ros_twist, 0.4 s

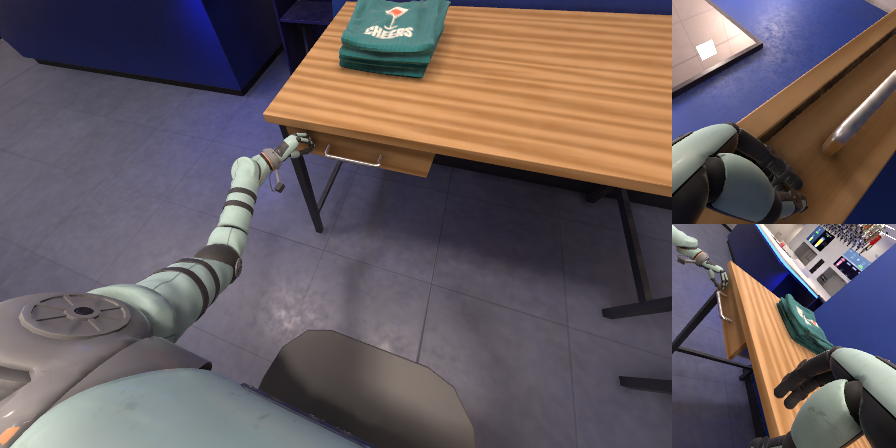R 483 -343 970, 16 17 -97, 67 71 24, 38, tips 13 14 105, 18 65 105, 3 65 105. L 670 327 735, 69 -39 -61, -53 32 -79, 0, tips 13 -32 105, 18 -47 106, 4 -43 104. Base. Head 20 48. Camera 186 26 1248, 43 23 -87, 33 -94 -8

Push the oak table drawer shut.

right_twist: {linear: {x: 0.003, y: 0.001, z: -0.001}, angular: {x: 0.00, y: 0.00, z: 0.00}}
right_gripper: {position: 0.038}
right_thumb: {thumb_x: 0.000, thumb_y: 0.000, thumb_z: 0.000}
right_index: {index_x: 0.000, index_y: 0.000, index_z: 0.000}
right_middle: {middle_x: 0.000, middle_y: 0.000, middle_z: 0.000}
left_twist: {linear: {x: -0.044, y: 0.003, z: 0.000}, angular: {x: 0.00, y: 0.00, z: 0.00}}
left_gripper: {position: 0.011}
left_thumb: {thumb_x: 0.000, thumb_y: 0.006, thumb_z: 0.001}
left_index: {index_x: 0.000, index_y: -0.005, index_z: 0.001}
left_middle: {middle_x: -0.001, middle_y: -0.016, middle_z: 0.002}
cmd_vel: {linear: {x: 0.000, y: 0.000}, angular: {z: 0.000}}
head: {pan: 0.00, tilt: 0.00}
